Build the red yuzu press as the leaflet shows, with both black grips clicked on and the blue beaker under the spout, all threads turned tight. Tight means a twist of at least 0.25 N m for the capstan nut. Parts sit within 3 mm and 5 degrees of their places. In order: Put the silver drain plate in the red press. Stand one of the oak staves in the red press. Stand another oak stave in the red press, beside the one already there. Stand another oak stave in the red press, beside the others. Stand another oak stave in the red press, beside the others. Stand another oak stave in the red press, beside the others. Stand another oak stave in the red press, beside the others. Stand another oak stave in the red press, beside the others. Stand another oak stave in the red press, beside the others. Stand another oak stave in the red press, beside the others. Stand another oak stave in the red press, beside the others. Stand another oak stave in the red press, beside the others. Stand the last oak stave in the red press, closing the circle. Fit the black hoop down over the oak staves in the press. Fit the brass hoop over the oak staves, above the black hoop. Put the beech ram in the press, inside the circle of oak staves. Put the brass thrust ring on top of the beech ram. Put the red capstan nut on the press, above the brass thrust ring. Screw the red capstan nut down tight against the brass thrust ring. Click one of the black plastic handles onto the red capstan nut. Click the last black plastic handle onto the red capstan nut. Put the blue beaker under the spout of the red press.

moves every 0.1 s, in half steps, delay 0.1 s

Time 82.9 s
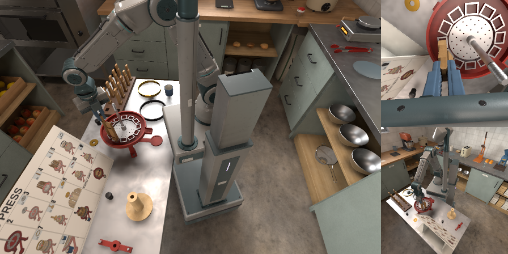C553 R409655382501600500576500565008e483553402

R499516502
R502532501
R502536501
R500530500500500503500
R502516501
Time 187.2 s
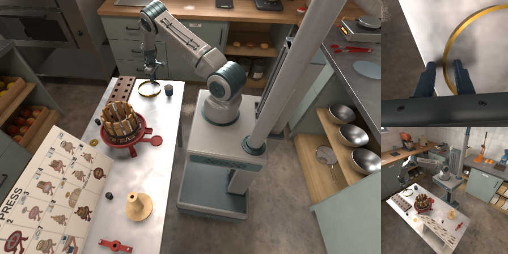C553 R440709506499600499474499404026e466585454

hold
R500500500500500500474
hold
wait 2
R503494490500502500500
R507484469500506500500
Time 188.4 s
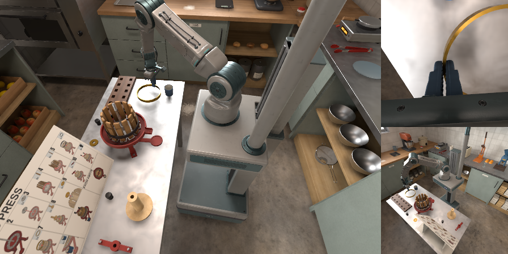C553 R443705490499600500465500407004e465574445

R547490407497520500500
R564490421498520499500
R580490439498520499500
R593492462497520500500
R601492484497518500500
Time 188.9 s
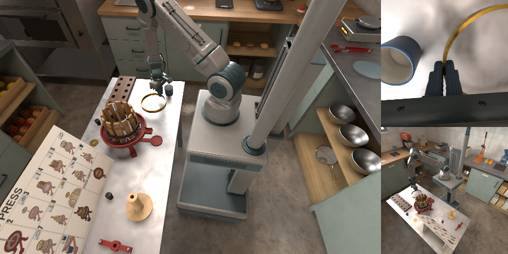C553 R458704468500600500448500414004e469562440

R605492500497518500500
R605492507497518500500
R596500508499514502500
R582512507499512502500
R557524505497508500500
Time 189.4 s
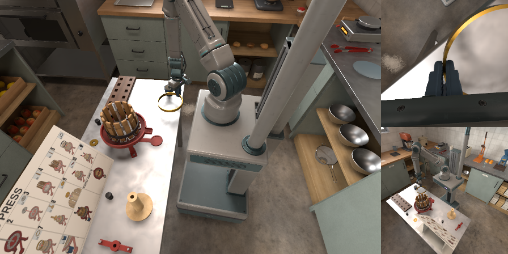C553 R485702468499600500435499424004e491557456

R526530503499504502500
R506526499
hold
hold
hold
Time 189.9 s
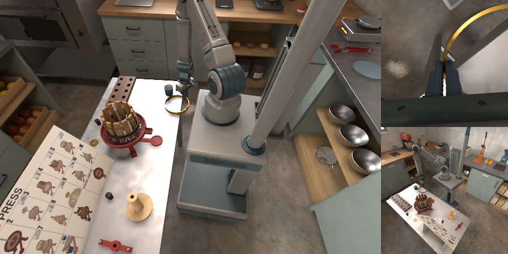C553 R492709468499600500432499427004e500562465

hold
R500500500500500500518
hold
hold
hold
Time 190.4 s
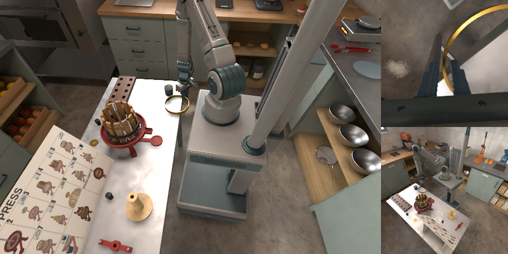C553 R492709468499600500432499426022e500562465

hold
hold
R500476500497500503512
R503456500493500505500
R508464499483500515500
R513486497474500523500e597498532
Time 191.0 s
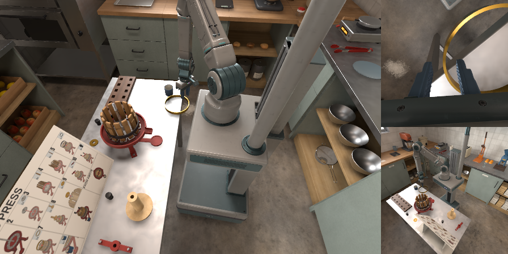C553 R493704469497600498432496427034e501557463

R519496502469500529500e616516545
R519500502468500530500
R514500499469500529500
R513502497469500529500
R514502496469500529500
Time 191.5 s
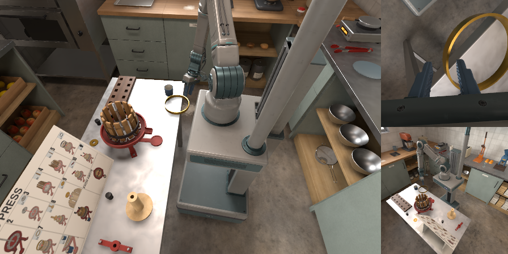C553 R497702469474592472438462432034e526561472

R512504494470500530500
R511504493469500529500
R509506492469500529500
R508506491469500529500
R508508491469502529500e555578521
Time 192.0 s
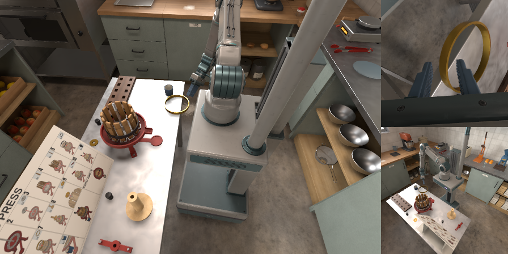C553 R500702467452571448452429447034e542576479

R506508489469502529500
R504510488469500529500
R503510487469500529500
R504510488469500529500
R506510487469500529500
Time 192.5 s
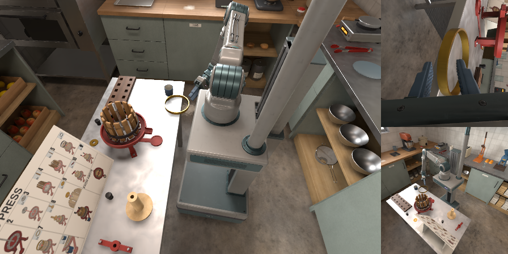C553 R502704465437538432474408472034e553597484

R506510487469500529500
R504510488471500526500
R505510491476500524500
R502506494485500516500
hold
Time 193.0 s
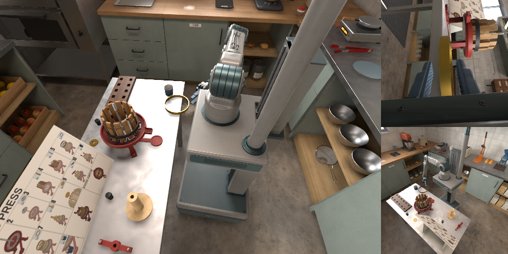C553 R503707462432503426498400498034e558621484

R500498500
hold
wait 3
R497500500
Re507500498
hold
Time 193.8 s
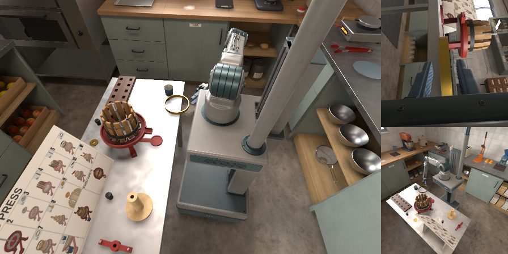C553 R503707462432499426501400500034e558623483

R501498498
hold
R497500495
R487500487
R481500479
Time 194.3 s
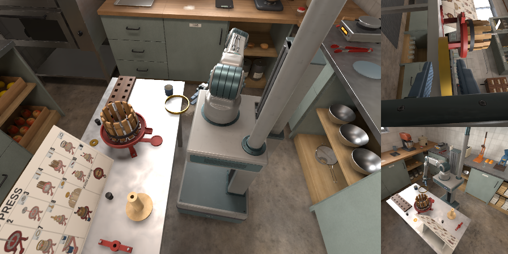C553 R503707461432499426501400500034e559623483

R481500479
R487500484
hold
hold
hold
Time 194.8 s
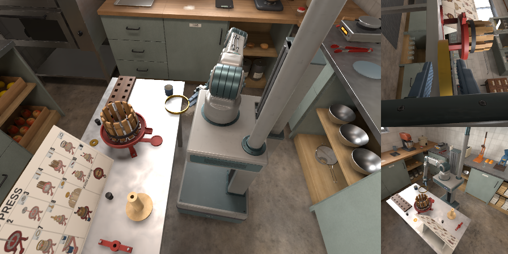C553 R499707457432499426501400500034e558623484

R500500500500500500466
hold
hold
hold
R500486500
R500462500
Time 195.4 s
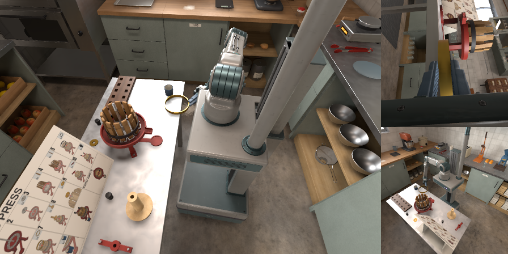C553 R499707457432499426501400500018e558623484

R500434500
R500412500
R495400496500498500500e511404493
R486394491502496501500e506404489
R475398483503490500500e486402489
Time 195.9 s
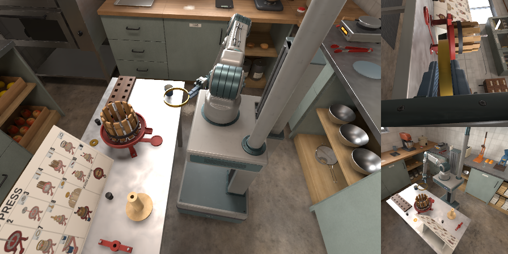C553 R499689457433501426499400499018e559605483

R459408474505484497500e463402488
R445420466508478496500
R440434459507476498500
R439444458505474497500
R436450458504474498500
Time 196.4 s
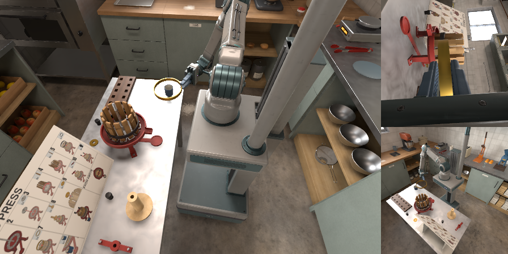C553 R489668450443507418496400493018e548580480

R436450458503472500500
R436450458500472500500e435470488
R435448460500472500500e436476487
R436448461497474500500
R437448460496474502500
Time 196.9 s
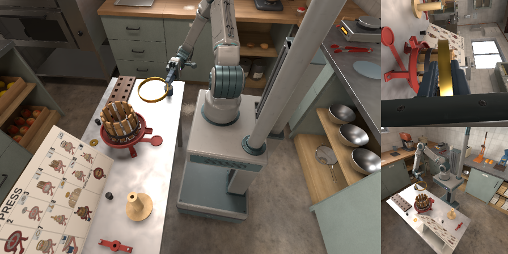C553 R470653438469512406496401489018e529569477

R436448458493474502500
R436448458490474502500
R436448461487474503500
R434450457487476503500e439512489
R429456448487480503500e439516489
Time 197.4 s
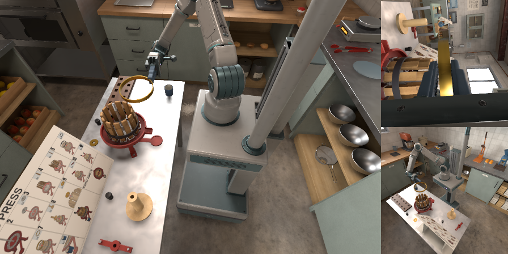C553 R454639426494506400499400494018e510566472

R425470437490486502500e438520488
R426492430
R439524438
R461564459
R481580479
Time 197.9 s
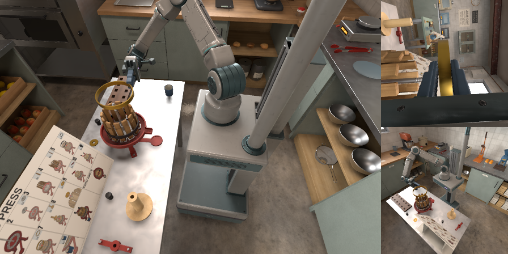C553 R435635410505500400500400500018e494572468

R492568494
R500542500499500502500e491540511
R503518500
hold
hold
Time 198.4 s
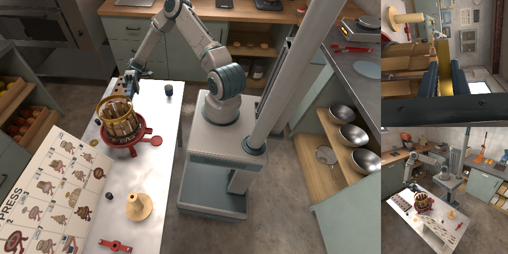C553 R432650408505500400500400500018e488583470

hold
R497508500496498502500
R497518500496494502500
R497522500
R497518500499498502500
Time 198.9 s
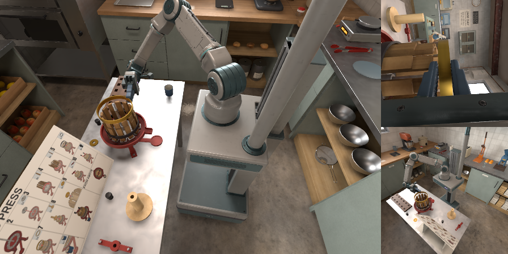C553 R432652407506499400500400501018e486586470

R500516500
R500516500
hold
hold
hold
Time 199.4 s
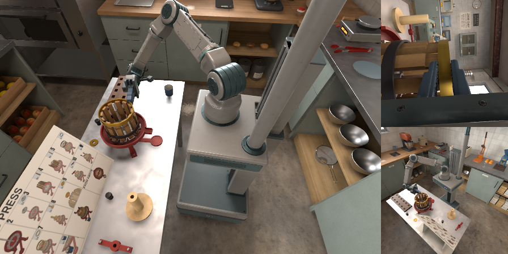C553 R432656407507499400501400501018e485589470

R500510500
R500522500499498502500
R500524500
R500518500
R501510498
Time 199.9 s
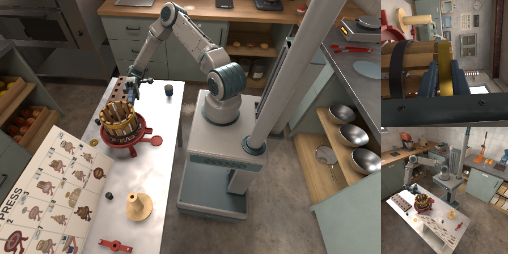C553 R432660408508499400501400501018e483592470

hold
R500500500500500500500
hold
R500500500501500498510
R500500500501500498508
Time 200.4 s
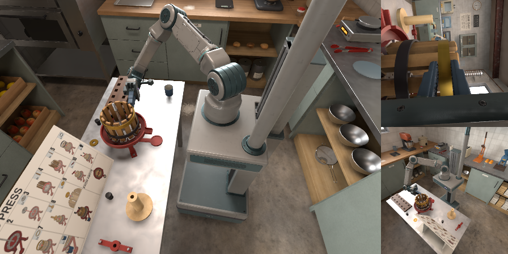C553 R432661408508499400501400501018e483594470

hold
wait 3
R502500501
R508500512
R515498520
R510498516
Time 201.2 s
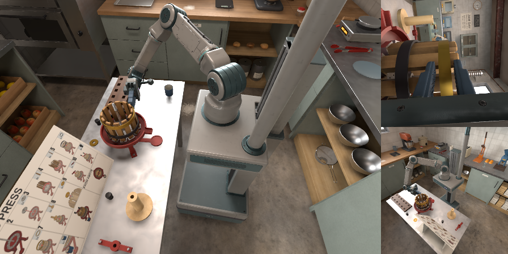C553 R432661408508499400500400501026e483593471

R503500505
hold
hold
R513482518500500500534e521488509
R527468530502500504500
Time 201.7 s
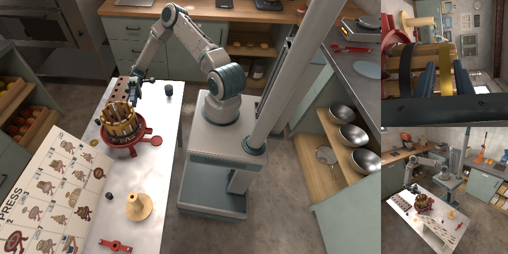C553 R434661410508499400500400501026e484593471

R541470510510500513500
R544484471521498522500
R544500433530496532500
R545512410535494539500e520424478
R545516400537490540500e515428471
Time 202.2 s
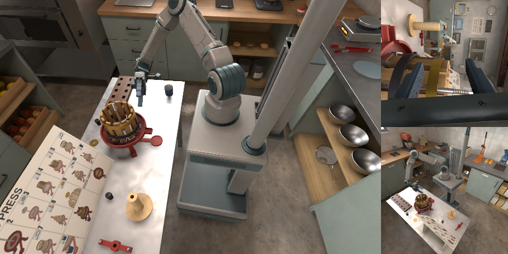C553 R443656407508514401516402487060e493578471

R543516399540488540500e509428464
R543516399540484540500e500434459
R541516399539482537500e489440453
R532516400539480537500e474446443
R525516399541476536500e460446429
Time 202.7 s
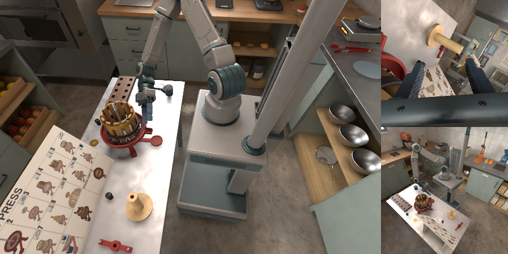C553 R455661380507550414552424461060e494561461

R518514399542474534500
R508514398539472531500
R500514405537472527500
R494512413535472523500e448446345
R490508420532476521500e468452343
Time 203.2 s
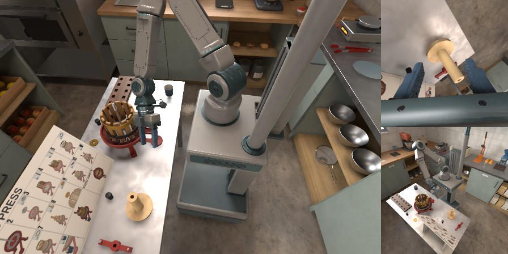C553 R459665352506579439581460456060e479547434

R485506429527478517500
R483506438526478513500
R484506441524478512500
R485506439525478510500
R485504439524478509500
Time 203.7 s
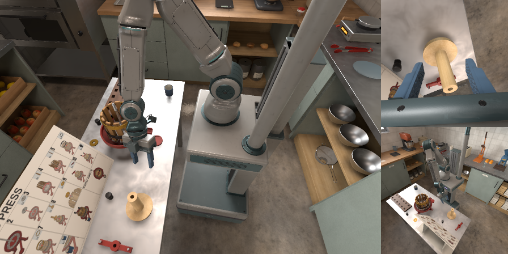C553 R456668334504593462593483468060e476537393

R482504436524476509500
R480506432528474510500
R481506425532472508500e531522379
R482506427531472507500
R483504442525476505500
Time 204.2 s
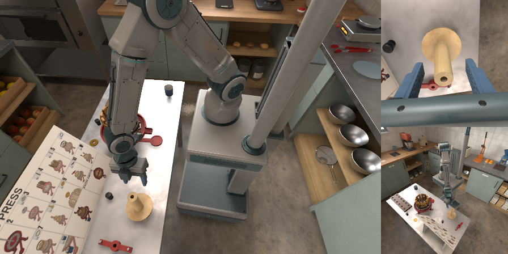C553 R452669316502599487599496488060e484538360

R489502463516484503500
hold
hold
R502500501
hold
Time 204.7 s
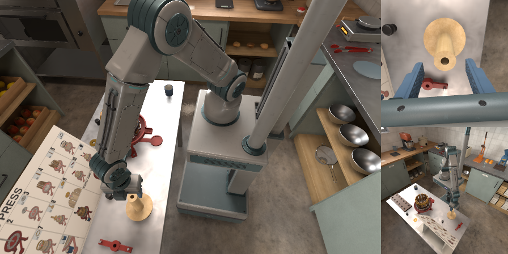C553 R450670307501600500600499500060e486542349

R501514498
R500538500
R500552500
R500550500
R500536500
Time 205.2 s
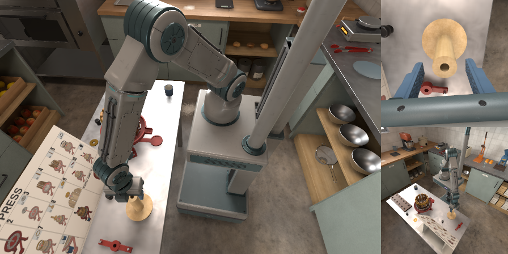C553 R450677307501600500600499500060e483546346

hold
hold
hold
R502500501
hold
R500500500502500501460
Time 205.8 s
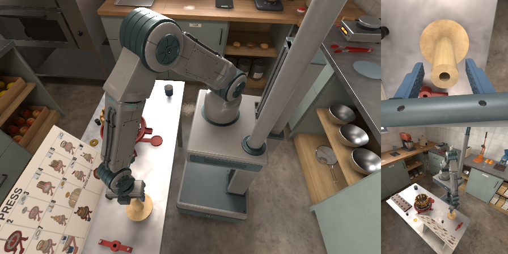C553 R450681307501600499600499500060e481549344

R500500500502500501460
R500500500500500500460
R500500500500500500464
R500496503
R498476509
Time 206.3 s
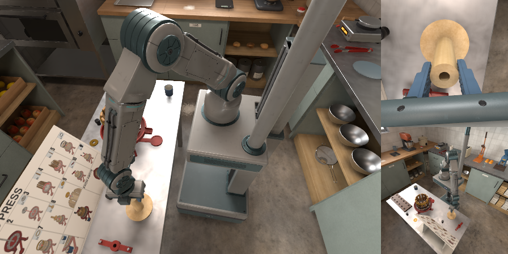C553 R450681307500600500600500499036e482549343

R494454521498498499500
R485434544498494499500
R480426566500490500500
R475422575500488500500
R476422578500488500500
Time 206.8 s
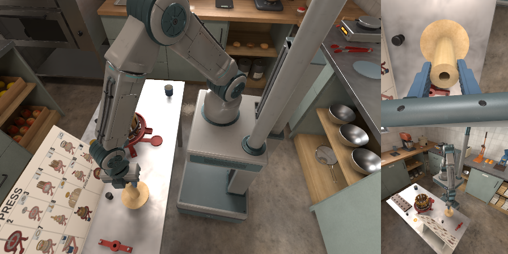C553 R446667318500600500600500505036e485540354

R476422578500490500500
R476424578500490500500
R476424578501488498500
R476424578503488500500
R475422575502490501500
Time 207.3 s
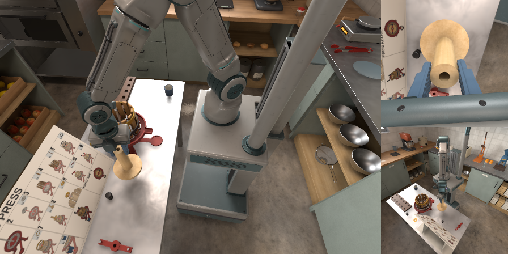C553 R439646338501600500599499516036e493529372

R477422576500490500500
R476422578500488500500
R474424577500488500500
R474424577500490500500
R476424578500490500500
